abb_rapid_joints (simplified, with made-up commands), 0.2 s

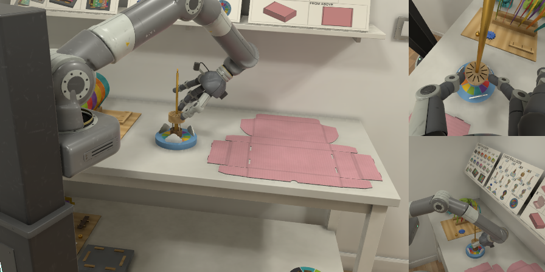R joints 16 60 7 68 -14 109 -95, 605 13 121, -47 55 -69, 74 67 3, 51, tips 0 -39 176, 30 124 157, 0 36 178, -30 125 157. Torso joints 780. Base. Camera -609 -752 666, 80 45 -41, 51 -86 5
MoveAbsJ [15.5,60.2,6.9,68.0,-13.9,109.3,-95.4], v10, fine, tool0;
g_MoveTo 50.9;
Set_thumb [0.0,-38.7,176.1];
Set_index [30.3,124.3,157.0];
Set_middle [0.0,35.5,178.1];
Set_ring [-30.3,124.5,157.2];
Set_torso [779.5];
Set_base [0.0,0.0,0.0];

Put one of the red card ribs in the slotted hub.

MoveAbsJ [15.7,60.9,7.0,64.5,-15.8,112.3,-96.2], v100, fine, tool0;
g_MoveTo 29.2;
Set_thumb [0.0,-26.6,176.1];
Set_index [30.3,123.6,157.5];
Set_middle [0.0,23.4,178.1];
Set_ring [-30.3,124.1,157.3];
Set_base [-0.1,0.0,0.0];
